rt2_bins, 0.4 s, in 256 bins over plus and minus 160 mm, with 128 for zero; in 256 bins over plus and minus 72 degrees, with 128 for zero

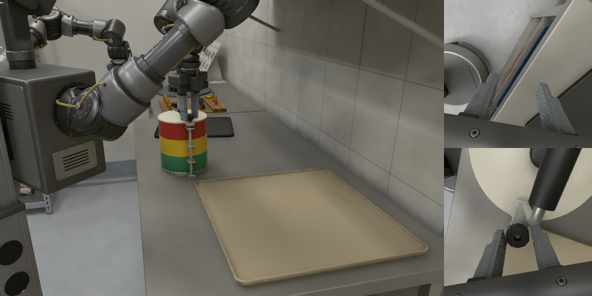R 358 -278 197, -1 0 -100, 99 -12 -1, 32. L 580 261 122, 1 0 -100, 91 -41 1, 49. Base. Camera -453 -963 484, 77 54 -35, 57 -82 0

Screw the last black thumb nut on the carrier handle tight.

0 128 128 128 128 128 131 200 128 128 128 128 128 128 142 128 128 128
